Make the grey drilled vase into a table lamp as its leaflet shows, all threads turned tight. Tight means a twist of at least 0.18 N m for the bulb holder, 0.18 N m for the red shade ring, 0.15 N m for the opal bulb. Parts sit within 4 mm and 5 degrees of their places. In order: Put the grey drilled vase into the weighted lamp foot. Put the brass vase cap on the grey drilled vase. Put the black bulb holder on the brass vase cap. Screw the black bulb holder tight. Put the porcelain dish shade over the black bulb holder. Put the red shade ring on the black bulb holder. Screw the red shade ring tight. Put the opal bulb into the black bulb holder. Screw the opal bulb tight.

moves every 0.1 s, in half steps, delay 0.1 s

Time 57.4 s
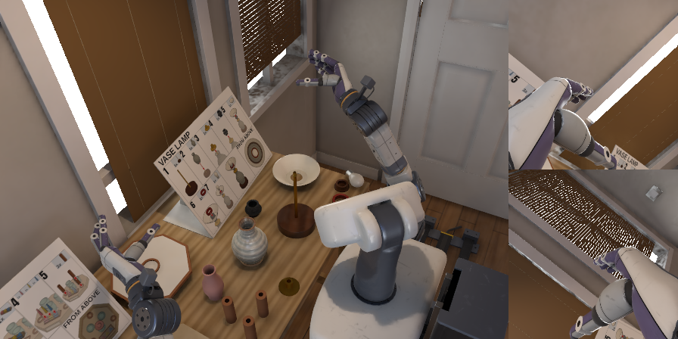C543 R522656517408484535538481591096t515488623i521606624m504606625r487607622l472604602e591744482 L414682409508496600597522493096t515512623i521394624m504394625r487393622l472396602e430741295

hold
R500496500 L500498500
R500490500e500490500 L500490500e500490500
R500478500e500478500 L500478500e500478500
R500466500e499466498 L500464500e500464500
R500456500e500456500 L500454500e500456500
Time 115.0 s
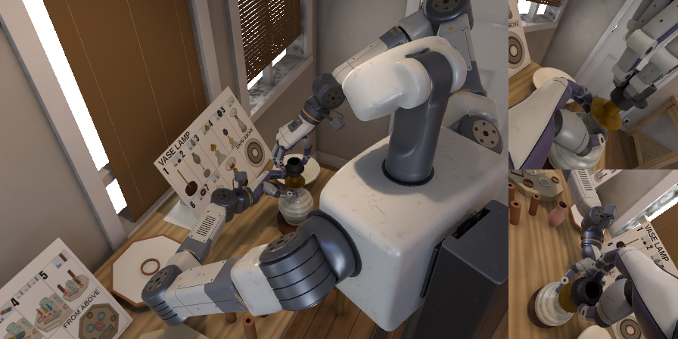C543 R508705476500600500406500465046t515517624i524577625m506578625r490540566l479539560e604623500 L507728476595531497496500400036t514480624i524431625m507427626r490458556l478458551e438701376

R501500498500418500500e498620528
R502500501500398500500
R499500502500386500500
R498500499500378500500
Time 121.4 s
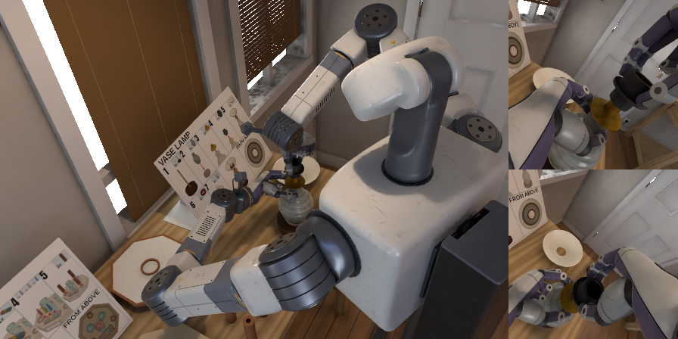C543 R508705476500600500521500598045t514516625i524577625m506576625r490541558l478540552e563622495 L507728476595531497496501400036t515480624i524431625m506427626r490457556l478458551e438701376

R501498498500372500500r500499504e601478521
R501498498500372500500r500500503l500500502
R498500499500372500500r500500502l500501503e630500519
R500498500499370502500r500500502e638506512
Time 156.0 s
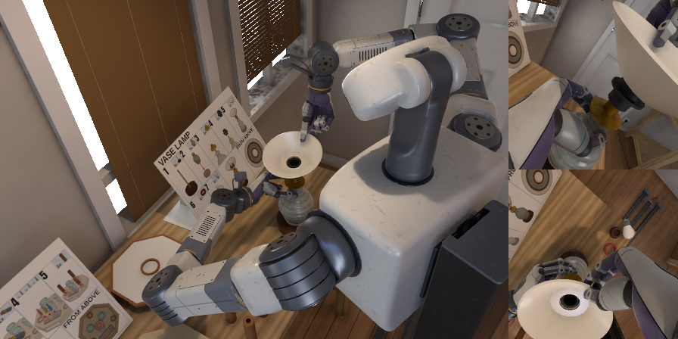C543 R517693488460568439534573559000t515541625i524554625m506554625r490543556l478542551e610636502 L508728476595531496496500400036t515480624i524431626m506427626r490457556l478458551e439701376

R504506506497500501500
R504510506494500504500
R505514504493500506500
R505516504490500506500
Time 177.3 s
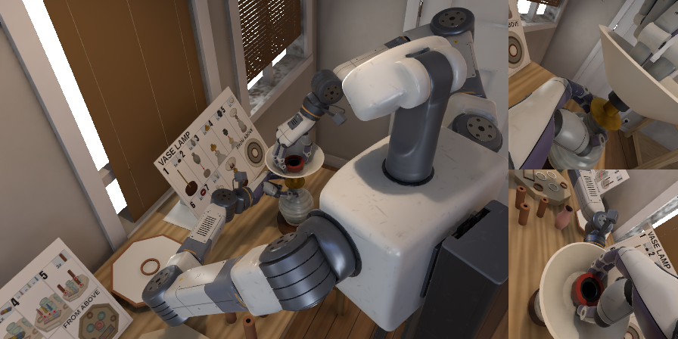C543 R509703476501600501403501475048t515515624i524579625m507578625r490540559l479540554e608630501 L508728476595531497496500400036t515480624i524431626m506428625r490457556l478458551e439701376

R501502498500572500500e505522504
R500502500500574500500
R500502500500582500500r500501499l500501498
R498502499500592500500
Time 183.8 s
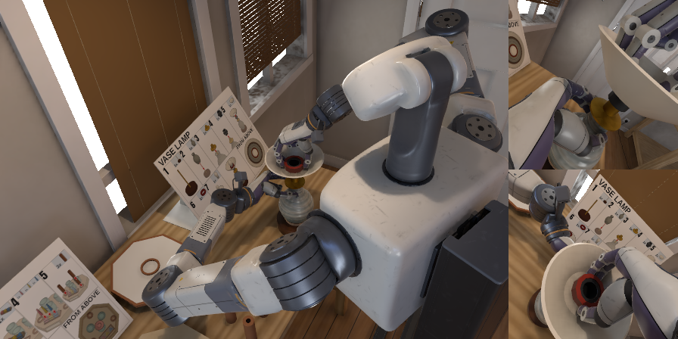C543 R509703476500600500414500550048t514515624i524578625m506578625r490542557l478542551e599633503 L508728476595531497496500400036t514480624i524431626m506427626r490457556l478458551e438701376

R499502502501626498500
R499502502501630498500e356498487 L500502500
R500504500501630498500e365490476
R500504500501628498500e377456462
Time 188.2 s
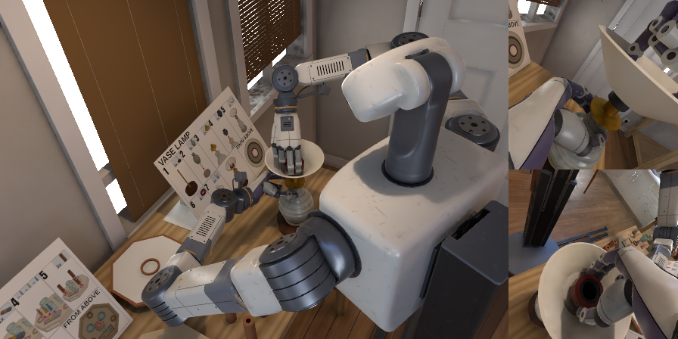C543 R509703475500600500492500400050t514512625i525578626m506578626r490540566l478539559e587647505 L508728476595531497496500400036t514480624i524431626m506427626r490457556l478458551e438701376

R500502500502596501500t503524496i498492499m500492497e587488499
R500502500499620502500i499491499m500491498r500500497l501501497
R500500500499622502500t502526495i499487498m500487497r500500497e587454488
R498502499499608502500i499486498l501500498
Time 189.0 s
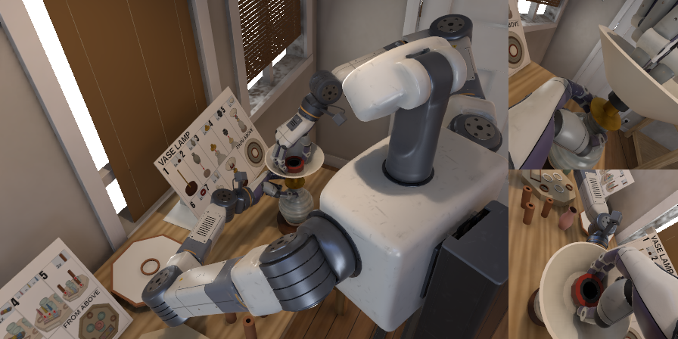C543 R509703476500600501403501477048t514514624i524578625m506577625r490540559l479540554e608633502 L508728476595531497496500400036t514480624i524431626m506427626r490457556l478458551e438701376

R500502500500572500500r500501498l500501498
R500502500502576501500
R500502500502586501500e463504507
R499502502502598501500t505526494r500501498l500501499
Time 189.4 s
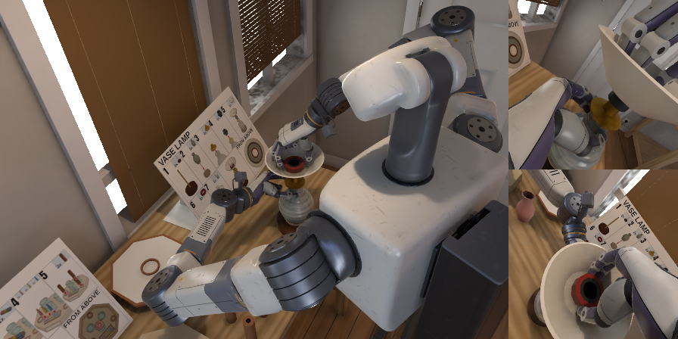C543 R509703476501600501402501518048t514514624i524578625m506577625r490541558l478541552e605632502 L508728476595531497496500400036t514480624i524431626m506427626r490457556l478458551e439701376

R499502502502610501500e410496508
R499502502502620501500
R499502502502628501500e362496497
R499502502503628499500
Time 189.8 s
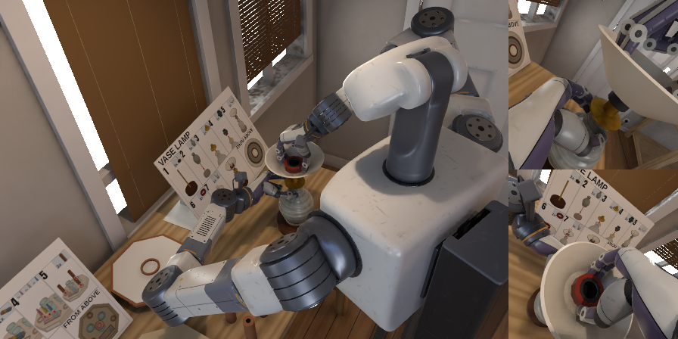C543 R509704476500600500438500578048t515514624i524578625m506577625r490542556l478542551e587631503 L508728476595531497496500400036t514480624i524431626m506427626r490457556l478458551e439701376

R499502502501630498500e366504479
R499502502501630498500e377478466
R499500502501600498500e406458460
R499500502504556497500
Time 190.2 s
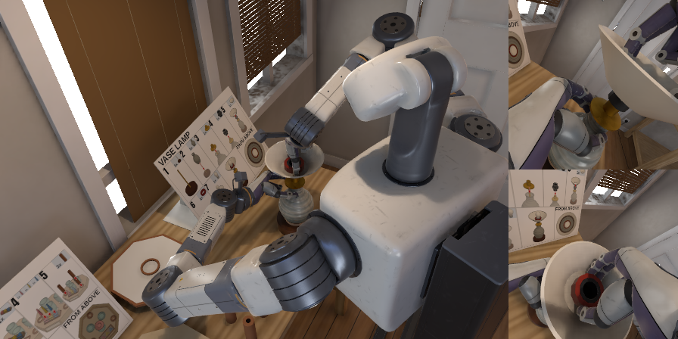C543 R509704476500600500515500599048t515514624i524578625m506577625r490542556l478542551e565628498 L508728476595531497496500400036t514480624i524431626m506427626r490457556l478458551e439701376

hold
hold
Rt502526495i499488498r500501500
Rt502519497i500491499m500492498
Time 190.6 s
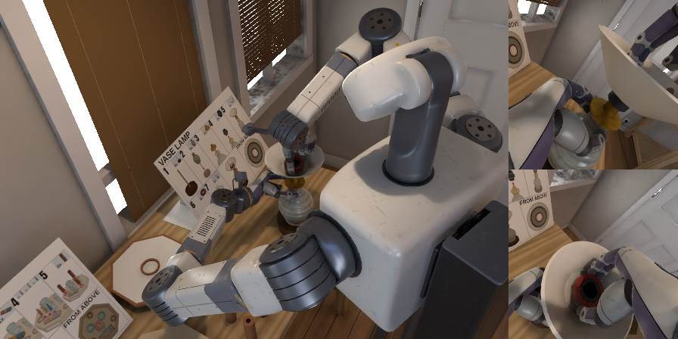C543 R509704476500600501529499596048t515514624i524578625m506577625r490542556l478542551e563627496 L508728476595531497496500400036t514480624i524431626m506427626r490457556l478458551e439701376

R499500502499494497500t500505500i500498500m500498500
R499500502499488497500t500499500i500501500m500501500r500499500
R499500502500482500500t500497500i499504500m500503500
R499502502500470500500t500495500i500505500m500505500
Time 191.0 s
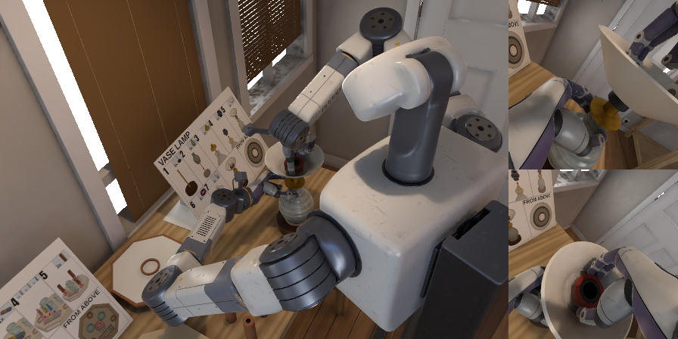C543 R509704476501600500523499597053t515511624i524580625m506579625r490542556l478542551e564626497 L508728476595531497496500400036t514480624i524431626m506427626r490457556l478458551e439701376

R499500502500436500500t500494500i500507500m500508500r500499504l500500503e544486510
R499498502498400499500t500497500i500504500m500505500l501498505
R500496500500378500500r500499507l500499503e610484519
R501496498500372500500t500501500l501498504
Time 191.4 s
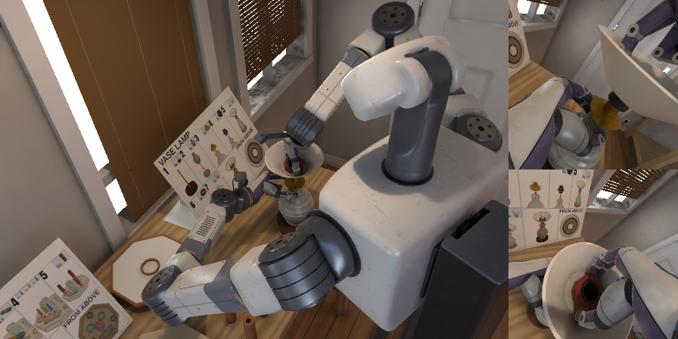C543 R508704476501600500470500595063t515507624i523585625m506585625r490540561l478540555e577624500 L508728476595531497496500400036t514480624i524431626m506427626r490457556l478458551e439701376

R501496498500372500500r500500504l501499504e636502511
R501494498500374500500l501499503
R500496500499388502500r500500502l500500502e603494493
R500496500497400501500
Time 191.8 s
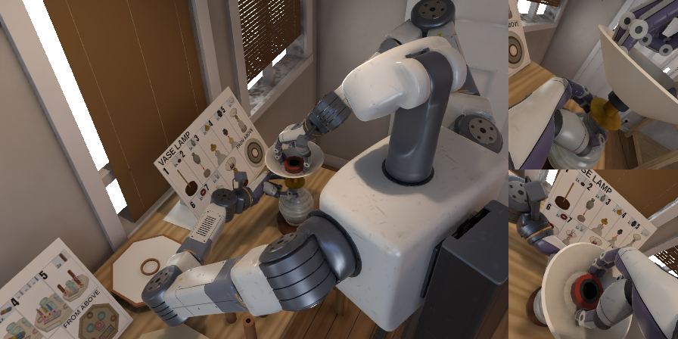C543 R509703476501600501407501538062t515508624i523585625m506585625r490540565l479539559e599624501 L508728476595531497496500400036t514480624i524431626m506427626r490457556l478458551e438701376

R500496500497412501500e541468484
R497498501497422501500
R497500501499432502500e507486494
R496500503499438502500e510526507
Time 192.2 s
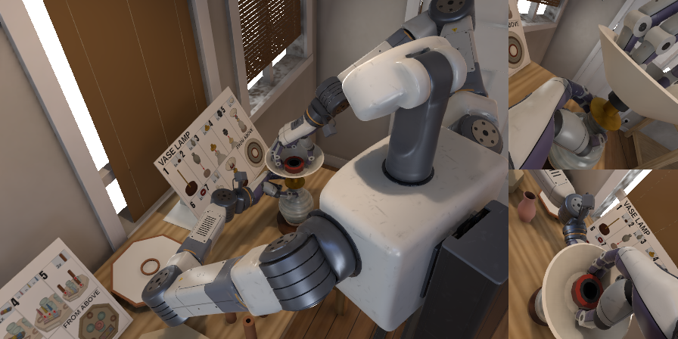C543 R509703476501600501401501489062t515508624i523585625m506585625r490540566l479539559e604619498 L508728476595531497496500400036t514480624i524431626m506427626r490457556l478458551e439701376

R499500502500436500500e517566519
R501502503498428499500e512598526
R502502501498420499500e501608525
R500502500498412499500e479604521
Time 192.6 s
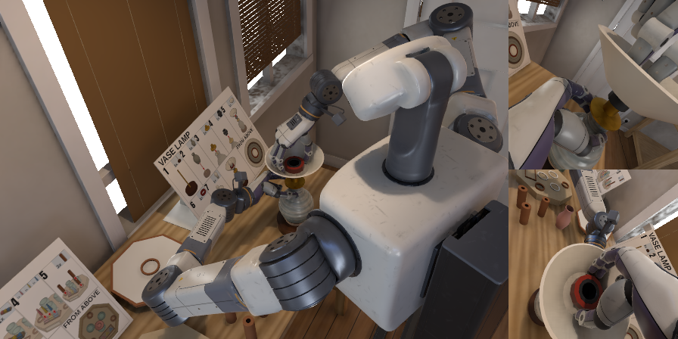C543 R509703476501600501416501446062t515508624i523585625m506585625r490540566l479539559e606634502 L508728476595531497496500400036t514480624i524431626m506427626r490457556l478458551e439701376

R501504498500396500500
R500504500500382500500
R500504500498374499500e397526507
R498502499498382499500
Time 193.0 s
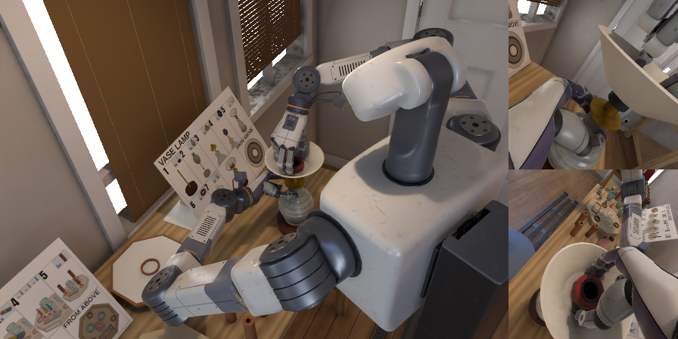C543 R509703476500600501466501406062t515508624i523585625m506585625r490540566l479539559e594646505 L508728476595531497496500400036t514480624i524431626m506427626r490457556l478458551e438701376

R498502499498420499500
hold
hold
hold
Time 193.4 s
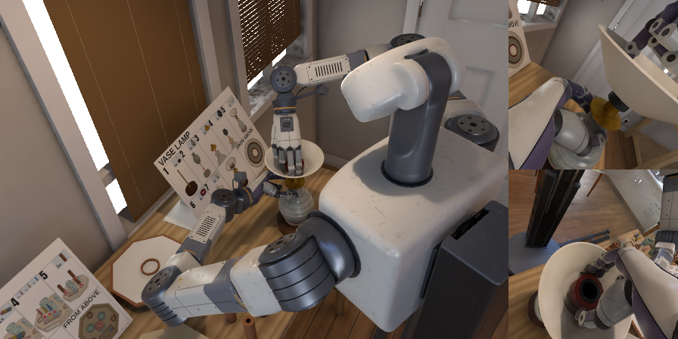C543 R509703475500600500500500400062t515508624i523585625m506585625r490540566l479539559e585648505 L508728476595531497496500400036t514480624i524431626m506427626r490457556l478458551e438701376

Rt500502500i500499500m500499500
R500500500502506501500t500513500i500488500m500488500
R500500500502512501500
R502500501500518500500t500501500i500501500m500501500
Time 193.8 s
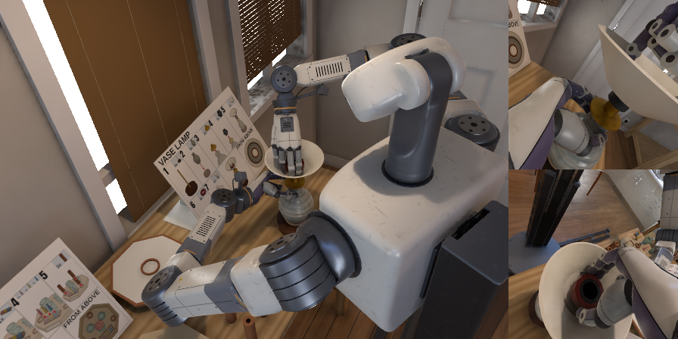C543 R509703475500600501495501400051t514512625i524578626m506578626r490540566l479539559e586647505 L508728476595531497496500400036t514480624i524431626m506427626r490457556l478458551e438701376

R500500500500526500500t501508499i500502500m500501499r500500499l500500499
R499502502500560500500t502518497i499496499m500496498r500500497l500500497e553492501
R499502502502596501500t503524496i499490499m500491498l501500497
R502502501500620500500r500500497e600474494
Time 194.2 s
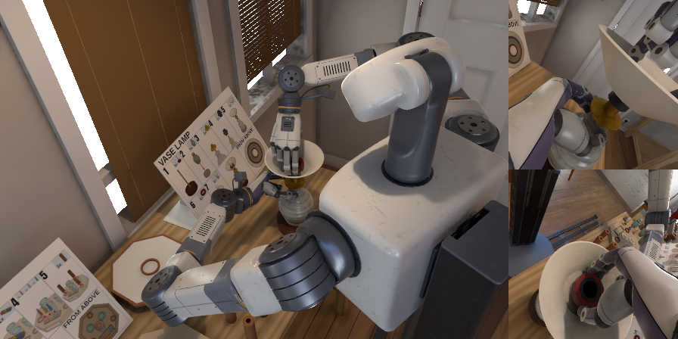C543 R509704476501600501454502411049t514515624i524580625m506579625r491540563l479539557e594646505 L508728476595531497496500400036t514480624i524431626m506427626r490457556l478458551e438701376

R501500498499622502500t502525495i499487498m500487497r500500497l501501498e589460489
R501502498499608502500i499486498l500500498e564444486
R499502497501590503500r499500497l500500498
R500502500501580503500t503525495i499487498r499500497l500500498
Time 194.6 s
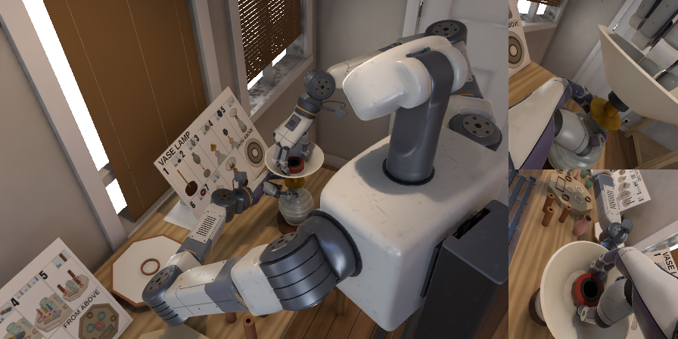C543 R509704476501600501409501460048t513515624i524578625m506578625r490540560l479539554e607638503 L508728476595531497496500400036t514480624i524431626m506427626r490457556l478458551e439701376

R500502500499574502500e511456490
R500502500500574500500r500501498l500501498
R500502500500572500500
R500502500502574501500
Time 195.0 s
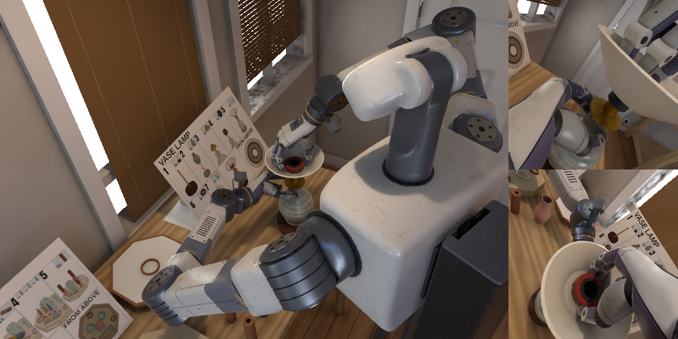C543 R509704476501600500400501506048t513515624i525578625m506578625r490541558l478541552e608631501 L508728476595531497496500400036t514480624i524431626m506427626r490457556l478458551e439701376

R500502500502586501500t505526495m499488498r500501499l500501499
R500502500502598501500e439508511
R499502502502610501500
R499502502502620501500i498488498m500488497r500501499e379492503
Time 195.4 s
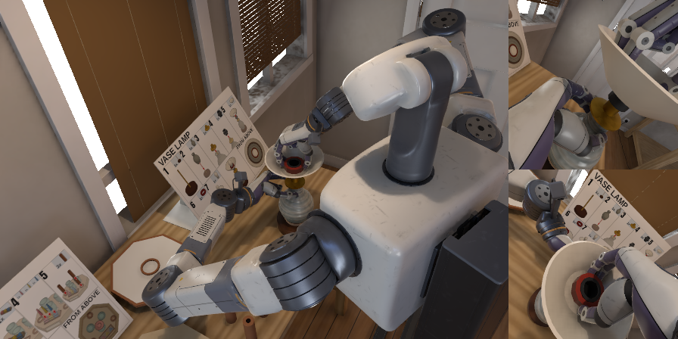C543 R509704476500600500423500564048t514515624i524579625m506578625r490542557l478541551e599633503 L508728476595531497496500400036t514480624i524431626m506427626r490457556l478458551e439701376

R499502502502626501500
R499502502503630499500
R499502502503630499500e365508481
R499502502501630498500e373474465
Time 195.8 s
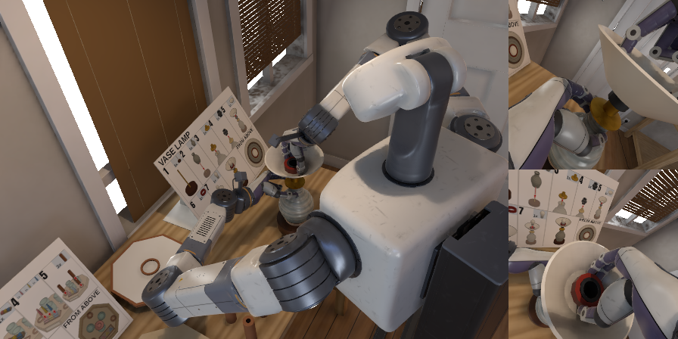C543 R509704476499600500485500599048t514515624i524579625m506578625r490542556l478541551e575633502 L508728476595531497496500400036t514480624i524431626m506427626r490457556l478458551e438701376

R499502502503600499500e405454462
R501500503504556497500
hold
hold
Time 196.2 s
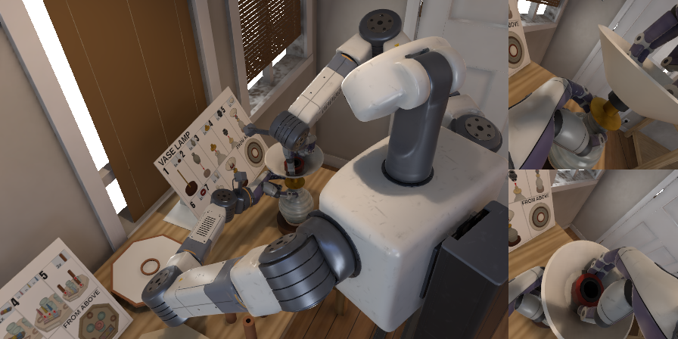C543 R509704476500600501530499595048t514515624i524578625m506578625r490542556l478541551e563627497 L508728476595531497496500400036t514480624i524431626m506427626r490457556l478458551e439701376

hold
R501502503501494498500t502518497i499492499m500492498
R501502503501488498500t500505500i500498500m500498500
R501500503501482498500t500499500i500501500m500501500
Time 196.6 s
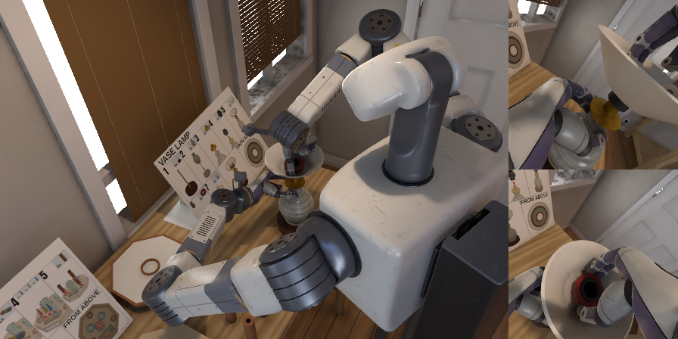C543 R509704476500600501527499596049t515514624i524579625m506578625r490542556l478541551e564627497 L508728476595531497496500400036t514480624i524431626m506427626r490457556l478458551e439701376

R499500502500474500500t500497500i500503500m500504500
R499500502500440500500t500495500i500506500m500506500
R499500502500404500500t500494500i500506500m500507500r500498503l500499504e576482516
R502498501501378498500t500496500i500503500m500504500r500498506l500499503
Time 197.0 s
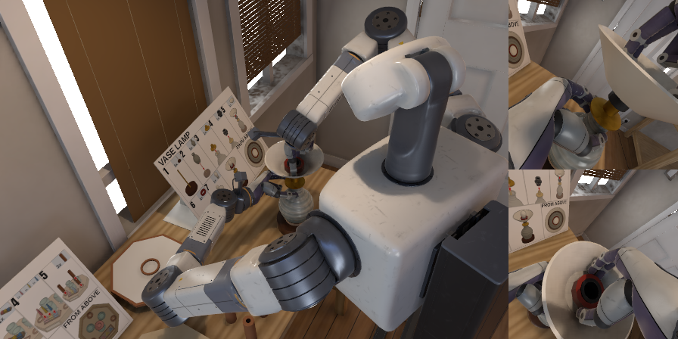C543 R509704476500600501492499600060t515509624i524584625m506584625r490542557l478541552e571626499 L508728476595531497496500400036t514480624i524431626m506427626r490457556l478458551e439701376

R500496500500372500500t500499500r500499505l501498506e627488516
R500496500500370500500t500499500m501500500r500500503
R498494499500372500500r500500502l501499504
R501496498500384500500r500500502l500500502e608500496
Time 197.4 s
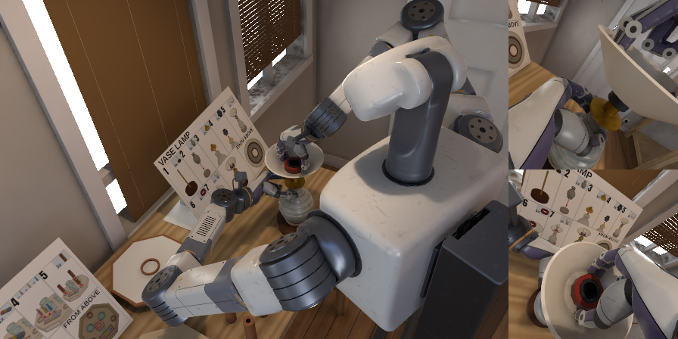C543 R509703476501600501416500554062t515508624i524585625m507585625r490540563l479539558e595625501 L508728476595531497496500400036t514480624i524431626m506427626r490457556l478458551e439701376

R501496498498400499500t500501500r500500502e570478487
R500496500497412501500r500500502l500500501
R497498501497422501500r500500502
R496498503499430502500 Lt504474493i499512497m499513496
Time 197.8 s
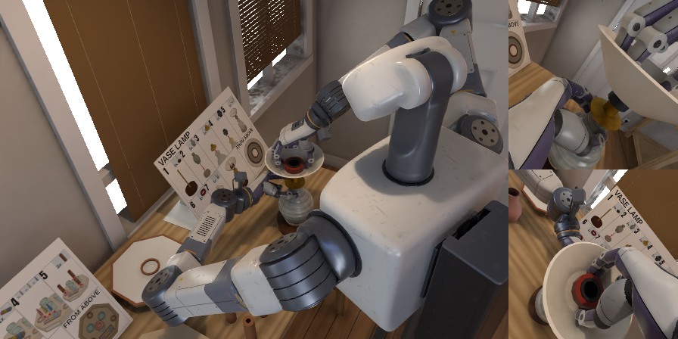C543 R509703476501600501400501501062t515508624i524585625m507585625r490540565l479539560e605621499 L508728476595531497496500400036t514480624i524431626m506427626r490457556l478458551e439701376

R496500503499436502500e507512503
R497500501499438502500e513552515
R500504500500430500500e515594525
R502502501500420500500e500606524
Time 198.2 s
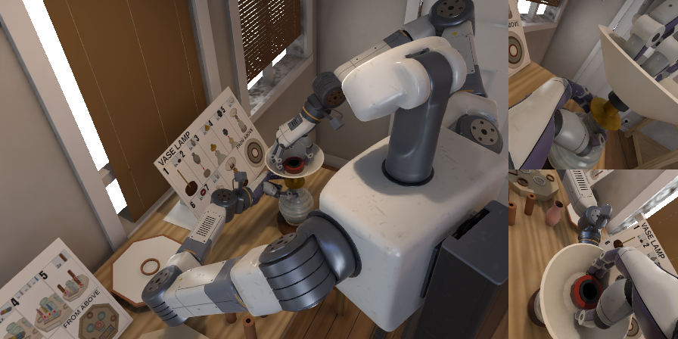C543 R508703476501600501406501465062t515508624i524585625m507585625r490540566l479539560e606629501 L508728476595531497496500400036t514480624i524431626m506427626r490457556l478458551e439701376

R502502501498412499500e479604521
R500502500498398499500
R500504500498384499500
R500504500500374500500
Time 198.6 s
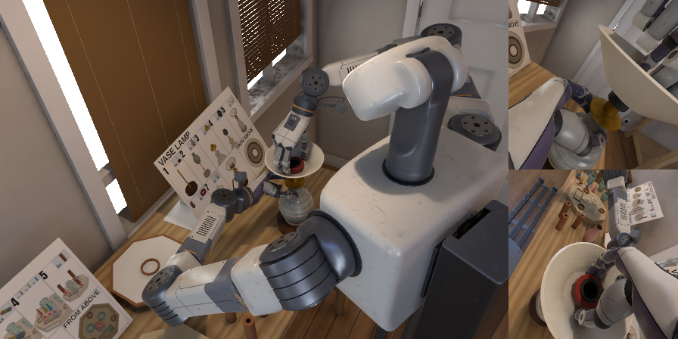C543 R509703476501600501445501416062t515508624i524585625m507585625r490540566l479539560e599645504 L508728476595531497496500400036t514480624i524431626m506427626r490457556l478458551e439701376

R500504500500378500500e397520502
R500502500500416500500
R500500500501460498500
R500502500501490498500
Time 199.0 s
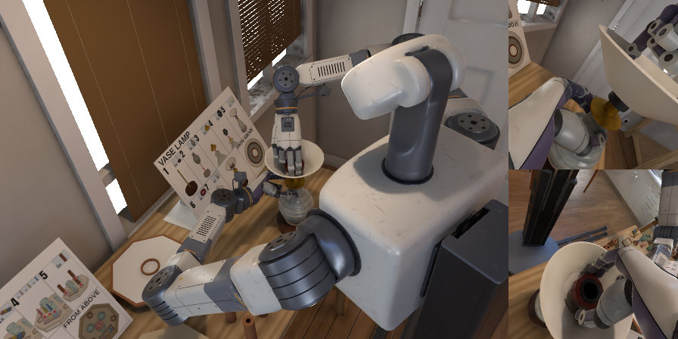C543 R509704476500600500499500400061t515508624i524585625m507585625r490540566l479539560e585647505 L508728476595531497496500400036t515480624i524431626m506427626r490457556l478458551e439701376

hold
hold
Rm499501500
R500500500
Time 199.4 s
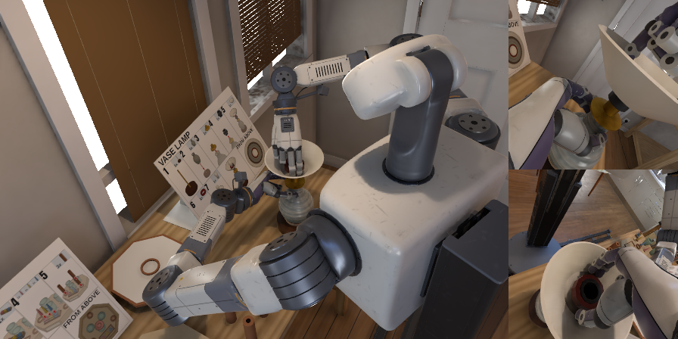C543 R509704476500600500500500400061t515508624i524585625m506585625r490540566l479539560e585647505 L508728476595531497496500400036t515480624i524431626m506427626r490457556l478458551e439701376

Rt500506500i500494500m500494500
R500500500500506500500t500512500i500488500m500488500
R500500500500512500500t500507500i500493500m500492500
R500500500500518500500i499500500m500501500l500500499
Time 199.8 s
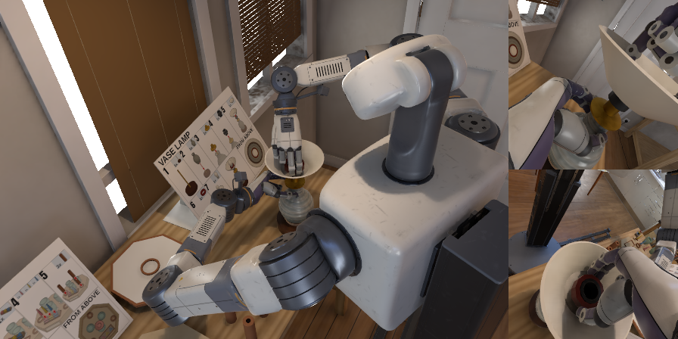C543 R509704475500600500496500400051t514512625i524578626m506578626r490540566l479539560e585647505 L508728476595531497496500400036t515480624i524431626m506427626r490457556l478458551e439701376

R500500500502526501500t502514498i499497499m500498498r500500497l500500498
R500502500502556501500t502524496i499492499m500493498l501500497e548490501
R500502500500590500500i499491499m500492498r500500497
R500502500499614502500t502526495i499487498m500488498r500500497l501501497e596476494
